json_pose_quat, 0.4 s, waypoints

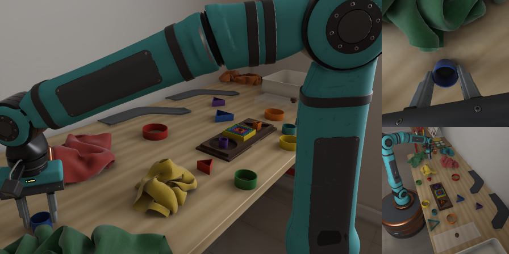R 616 140 26, 0 0 -100, 77 64 0, 40. Camera 161 527 462, 29 -87 -39, -94 -33 3
{"arm": {"position": [0.616, 0.140, 0.026], "rotation": [0.001, 0.424, 0.906, -0.001], "gripper": 0.040}}

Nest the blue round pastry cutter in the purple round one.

{"arm": {"position": [0.616, 0.138, 0.041], "rotation": [-0.001, 0.424, 0.906, 0.004], "gripper": 0.037}}
